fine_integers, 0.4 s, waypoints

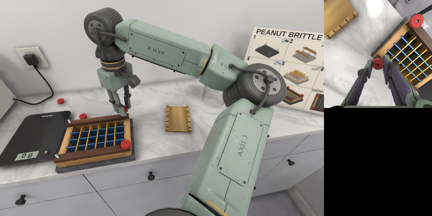R 596 198 103, -1 0 -100, -88 48 1, 25. Base. Head 9 43. Camera 238 12 449, 73 11 -68, 15 -99 0
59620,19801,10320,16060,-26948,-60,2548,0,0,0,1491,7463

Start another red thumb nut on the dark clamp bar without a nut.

59817,19830,9720,16068,-26958,-20,0,0,14,-7,1491,7462
